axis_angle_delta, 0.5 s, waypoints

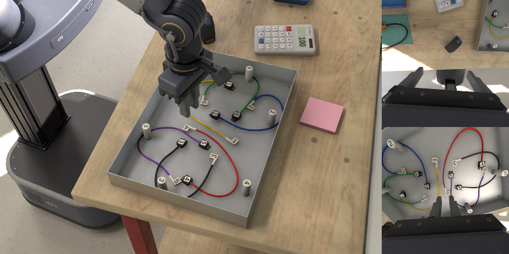R 586 -193 76, 0 0 -100, -22 -98 0, 18. L 431 124 174, 0 0 -100, 0 -100 0, 110. Camera 871 -722 784, -29 54 -79, 91 41 -5

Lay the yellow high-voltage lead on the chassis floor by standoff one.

right position: -0.8 2.7 -0.1; rotation: -0.01 0.01 -1.00 11.1; gripper: 2.1
left position: 0.0 0.0 0.0; rotation: -0.21 -0.98 -0.01 0.1
